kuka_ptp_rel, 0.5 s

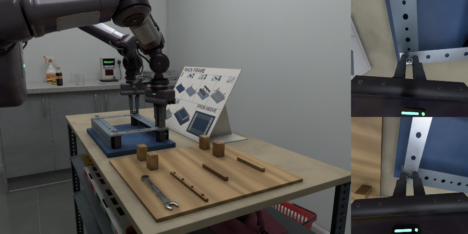R joints 104 3 -114 70 -73 21 141, 545 -3 82, 0 -1 -100, -28 96 -1, 13. L joints -58 146 37 89 -56 26 -140, 546 277 82, 0 0 -100, -98 18 0, 13. Torso joints 722. Base. Camera 149 -899 309, 44 87 -20, 89 -45 -1

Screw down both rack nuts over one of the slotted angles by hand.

R: PTP_REL {A1 -0.25, A2 -0.13, A3 0.20, A4 -0.63, A5 -0.32, A6 0.06, A7 7.73}
R: GRIP(11.5)
L: PTP_REL {A1 0.26, A2 0.20, A3 -0.52, A4 0.12, A5 0.52, A6 0.22, A7 -7.78}
L: GRIP(10.7)
